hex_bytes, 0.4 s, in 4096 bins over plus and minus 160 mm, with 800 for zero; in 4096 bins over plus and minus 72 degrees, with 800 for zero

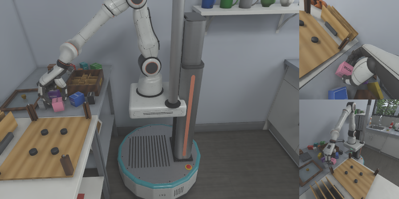R -521 598 911, 0 100 1, -94 0 -34, 51, tips 22 30 177, 34 102 178, 9 102 178, -14 57 94, -30 56 85. Base. Camera 1441, -1 55 83, 100 1 0

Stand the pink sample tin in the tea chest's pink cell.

7C47DA70780380080EC2281C94A7CE7F577E7E98007867DC8017FE7CC8088007C9800800800
